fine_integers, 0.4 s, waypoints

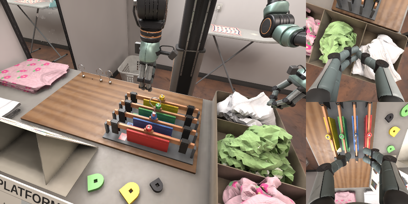R 586 -275 1092, 1 1 -100, 97 -25 1, 28, tips 0 -23 145, 12 22 147, -12 22 146. L 588 181 1046, 1 -42 -91, -100 0 0, 0, tips 0 6 144, 12 -3 146, -12 -3 146. Base. Camera 1045 -266 1397, -76 2 -64, -3 100 6
58556,-27541,109185,24841,19212,247,2769,0,-2303,14506,1152,2184,14653,-1151,2168,14622,58770,18122,104632,19842,-19828,4425,0,0,573,14399,1151,-306,14617,-1151,-330,14599,0,0,0

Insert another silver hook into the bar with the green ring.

52634,-38503,101187,23068,21880,167,2712,0,-2333,14514,1151,2117,14644,-1152,2203,14631,58751,18039,104657,19840,-19827,4431,0,0,541,14352,1152,-206,14578,-1151,-211,14555,0,13,5
